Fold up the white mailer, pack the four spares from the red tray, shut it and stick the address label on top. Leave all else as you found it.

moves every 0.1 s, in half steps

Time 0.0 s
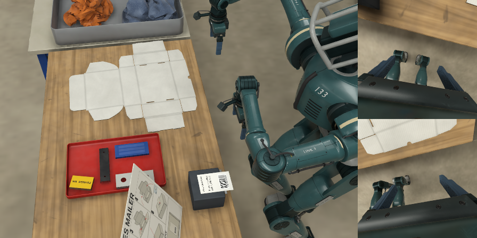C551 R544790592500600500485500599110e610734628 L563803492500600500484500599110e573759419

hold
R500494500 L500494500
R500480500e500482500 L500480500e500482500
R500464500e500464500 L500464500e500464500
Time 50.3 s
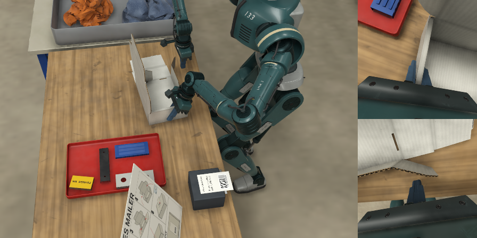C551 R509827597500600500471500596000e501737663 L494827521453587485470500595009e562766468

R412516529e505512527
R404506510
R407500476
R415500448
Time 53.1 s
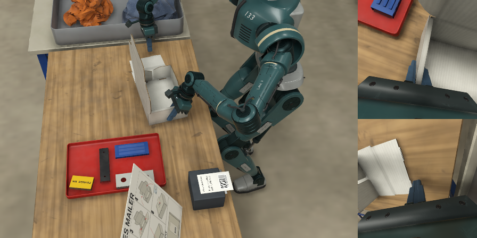C551 R471828626507597476472525593000e512747693 L494827521453587485469500595009e562765468

hold
R499502496 L499522496508498504500
R498502494499500498500 L499520496518498506500
R498502491499498498500 L499520496522498508500
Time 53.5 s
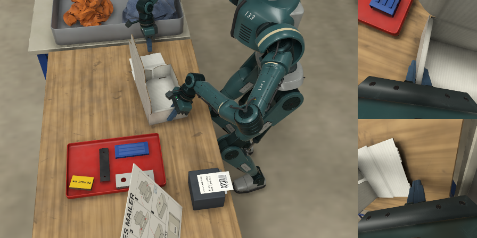C551 R471828625507597476472525593000e512747692 L495827521451587490469494595009e565765467

R498500488499498498500 L500518497522498508500
R505492472 L500518497
R511482457
R511464463
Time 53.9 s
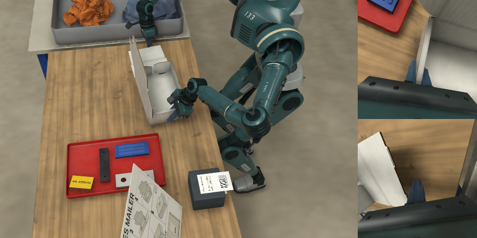C551 R472826620508597476471526592000e511747690 L495827520449586498470484594009e570764465

R505450481 L499518498497498500500
R506450479 L498520501494498499500
R505460478 L498520501492498499500
R501464470 L500520500490498498500
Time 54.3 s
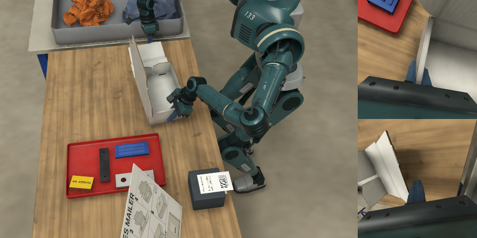C551 R473816616508597476471525592000e511743689 L495827520449586495469487594009e568765465

R495466463e488478476 L499520498490498498500
R493468457 L500520500489500499500
R496474454 L500520500487500497500
R496480451 L500522500487500497500
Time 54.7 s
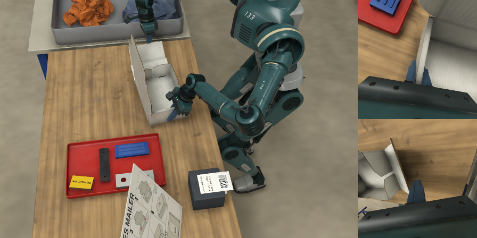C551 R473809608508597476471525592000e508739684 L495827520452587489469495595009e564765467

R498482447 L499522498490500498500
R505478444 L499522498494500499500
R510476443498500501515
R501480442496500508500e490482466
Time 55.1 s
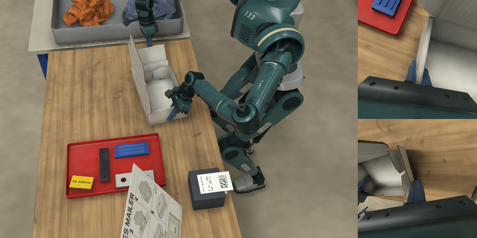C551 R474805597507597475471526592001e504738676 L494827521453587485469500595009e562765468

R487488443494500518529e492482468
R489496449494500524500
R499502454493502526526
R507506458492502528500
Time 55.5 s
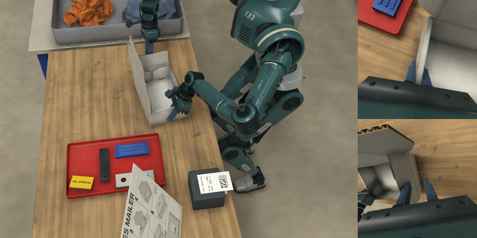C551 R473803586493595471467525591037e503734671 L494827520453587484468500595009e562765468

R506512461489500527523
R503524466482496525500
R501536470475494523500
R500540472474492519500
